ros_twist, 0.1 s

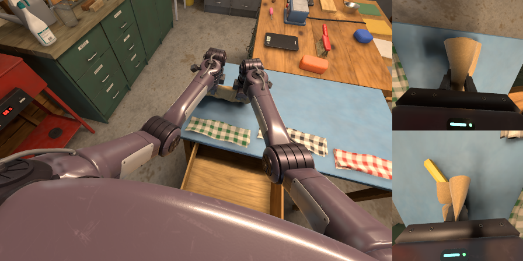R 702 -40 932, 25 0 -97, -97 1 -25, 4. L 703 91 946, 24 0 -97, 97 0 24, 26. Base. Camera 124 19 1517, 49 14 -86, 27 -96 0

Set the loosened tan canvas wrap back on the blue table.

right_twist: {linear: {x: -0.010, y: 0.003, z: -0.016}, angular: {x: -0.03, y: 0.12, z: 0.00}}
right_gripper: {position: 0.003}
left_twist: {linear: {x: -0.020, y: -0.002, z: -0.024}, angular: {x: -0.02, y: 0.12, z: 0.00}}
left_gripper: {position: 0.019}
cmd_vel: {linear: {x: 0.000, y: 0.000}, angular: {z: 0.00}}
